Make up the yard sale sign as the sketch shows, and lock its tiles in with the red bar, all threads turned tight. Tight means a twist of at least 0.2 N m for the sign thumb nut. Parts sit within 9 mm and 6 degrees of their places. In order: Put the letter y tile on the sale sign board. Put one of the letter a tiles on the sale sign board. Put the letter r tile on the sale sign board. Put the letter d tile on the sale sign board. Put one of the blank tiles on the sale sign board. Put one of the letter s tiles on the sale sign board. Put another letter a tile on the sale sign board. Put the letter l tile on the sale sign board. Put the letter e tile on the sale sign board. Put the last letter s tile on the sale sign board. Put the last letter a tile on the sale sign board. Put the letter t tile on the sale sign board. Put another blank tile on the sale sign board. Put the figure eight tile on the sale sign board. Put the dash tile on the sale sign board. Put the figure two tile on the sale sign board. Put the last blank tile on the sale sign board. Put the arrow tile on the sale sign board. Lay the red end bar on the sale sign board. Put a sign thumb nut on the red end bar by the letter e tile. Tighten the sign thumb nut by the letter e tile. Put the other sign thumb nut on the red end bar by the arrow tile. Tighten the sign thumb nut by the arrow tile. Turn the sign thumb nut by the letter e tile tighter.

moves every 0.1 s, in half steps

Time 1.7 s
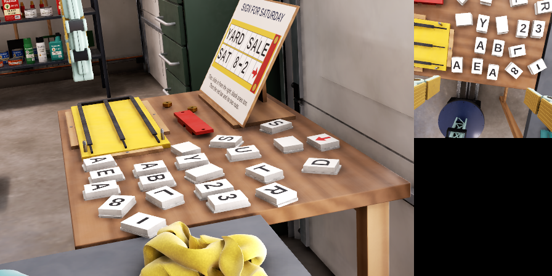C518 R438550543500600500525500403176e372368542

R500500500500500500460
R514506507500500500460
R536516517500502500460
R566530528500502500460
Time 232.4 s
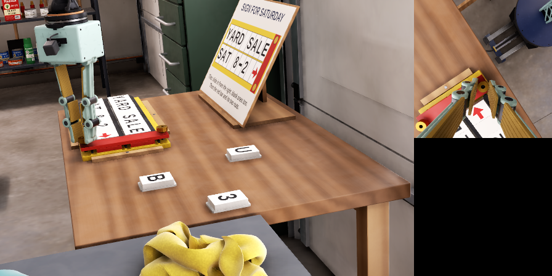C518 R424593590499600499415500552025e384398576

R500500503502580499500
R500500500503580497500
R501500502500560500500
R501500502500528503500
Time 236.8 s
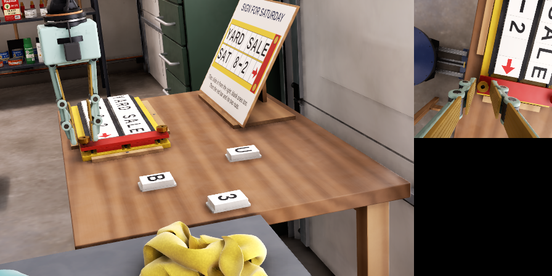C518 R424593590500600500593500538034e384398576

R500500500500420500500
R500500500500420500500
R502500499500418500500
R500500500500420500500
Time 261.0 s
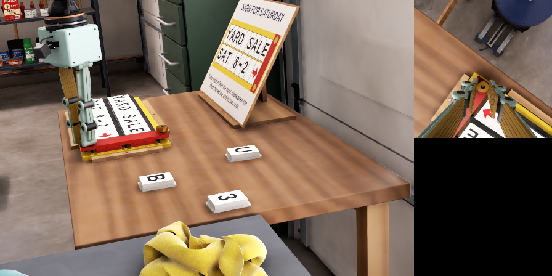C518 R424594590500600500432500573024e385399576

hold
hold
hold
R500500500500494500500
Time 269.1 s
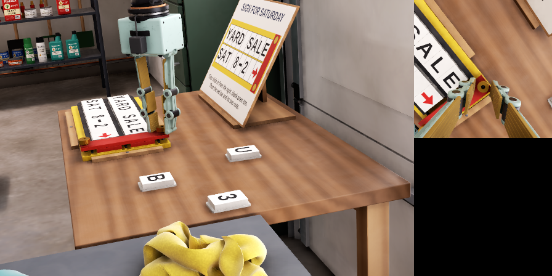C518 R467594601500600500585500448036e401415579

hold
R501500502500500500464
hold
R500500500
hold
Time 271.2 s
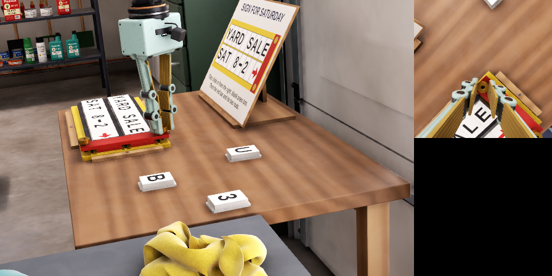C518 R468594601500600500430500428024e401415579

R498500501500582500500
R498500501500582500500
R498500501500580500500
R500500500501580502500
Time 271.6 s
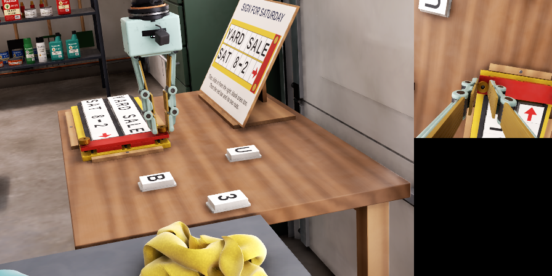C518 R467594602500600500402500480025e401415579

R500500500500582500500
R500500500500582500500
R500500500500566500500
R500500500500534500500
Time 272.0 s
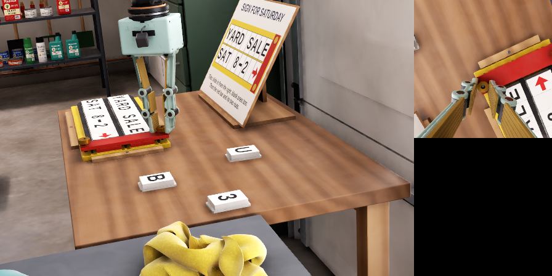C518 R468594602500600500406500535025e401415579

R500500500500512500500
hold
hold
R500500500500502500515
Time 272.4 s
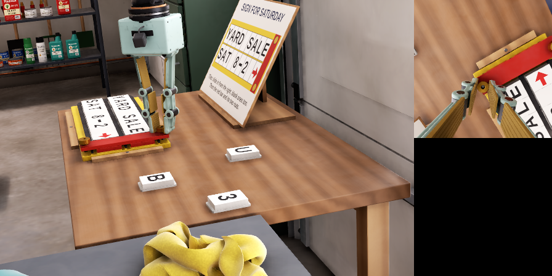C518 R467594602500600500408500540025e401415579

hold
hold
R500500500500500500500
R500490500
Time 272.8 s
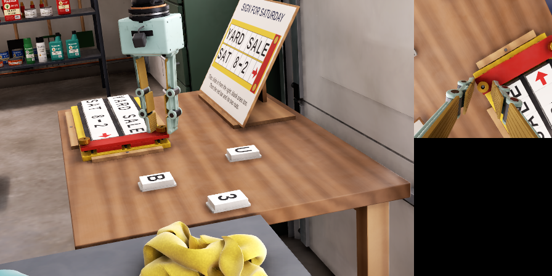C518 R467594602500600500408500540040e401415579

R500468500
R500440500
R500414500
R500404500
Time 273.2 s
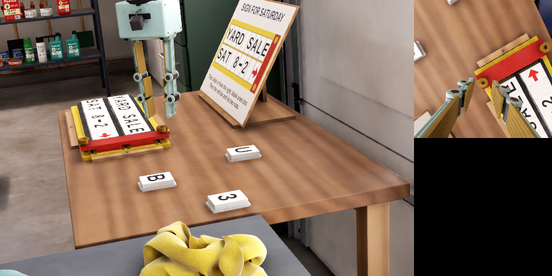C518 R468583602501600500408500540040e395408577

R497406500
R499424498
R500448500
R500472500
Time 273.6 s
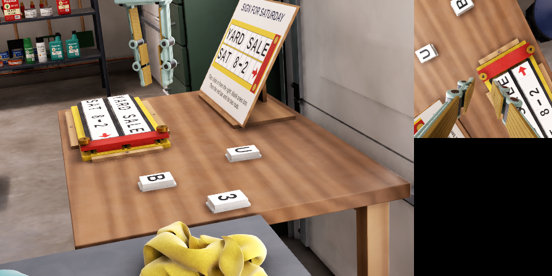C518 R467566601501600500408501540040e386399574

R501490502
R500498500
hold
hold
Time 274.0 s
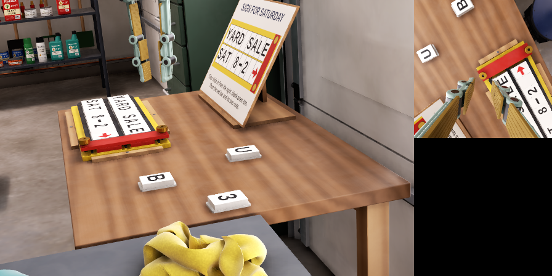C518 R467564602500600500408500540040e386399574

hold
hold
hold
hold
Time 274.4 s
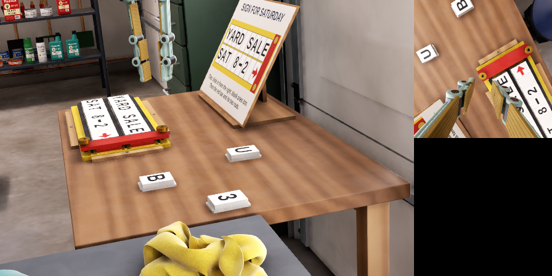C518 R467564602500600500408500540040e386399574

hold
hold
hold
hold
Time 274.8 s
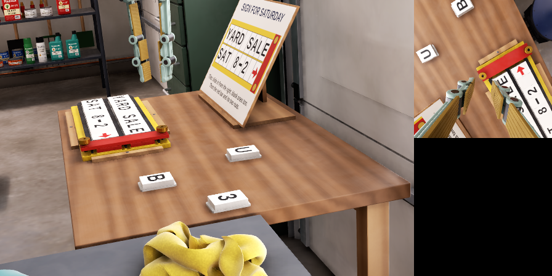C518 R467564602500600500408500540040e386399574

done
